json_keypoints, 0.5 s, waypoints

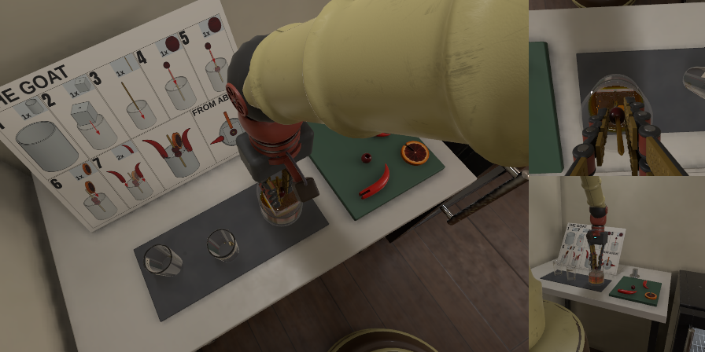R 574 239 85, -1 0 -100, -29 96 0, 18. Camera 366 274 610, 41 -3 -91, -21 -97 -7
{"arm": {"points": [576.0, 239.6, 204.7, 579.8, 220.7, 84.7, 568.8, 257.3, 84.7]}}

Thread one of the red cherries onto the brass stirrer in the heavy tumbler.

{"arm": {"points": [574.6, 239.4, 202.8, 578.4, 221.7, 82.8, 568.0, 256.1, 82.8]}}
